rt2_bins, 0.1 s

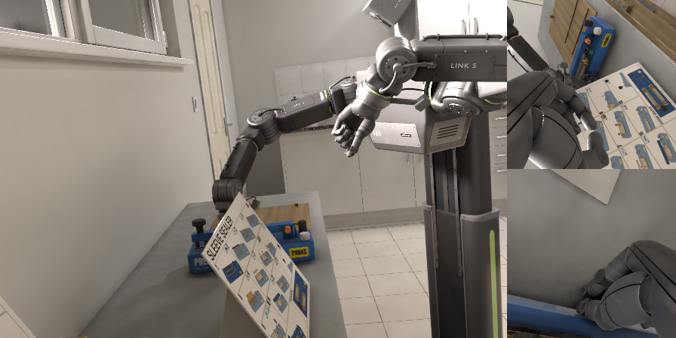R 546 -194 38, -34 -30 -89, 66 59 -45, 0, tips 14 38 103, 21 42 105, 6 43 105, -8 35 52, -18 33 47. L 472 272 366, 57 -3 -82, 34 92 21, 0, tips 15 -31 91, 16 -48 92, 6 -37 62, -8 -34 56, -18 -33 50. Base. Camera 1010 1030 535, -40 -90 -18, -90 42 -13

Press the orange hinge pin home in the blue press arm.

0 127 126 128 128 128 128 255 128 128 128 128 128 128 128 128 128 128 128 127 128 128 128 128 128 128 128 128 128 255 128 128 128 128 128 128 128 128 128 128 128 128 128 128 128 128 128 128
